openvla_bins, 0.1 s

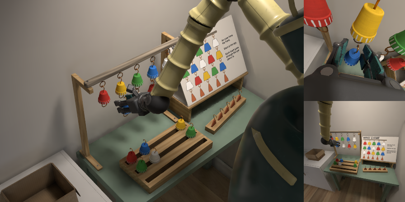R -107 10 1667, -55 3 83, 74 -44 51, 45. Camera 1403, 1 -75 -66

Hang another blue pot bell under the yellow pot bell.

127 127 129 128 128 128 81
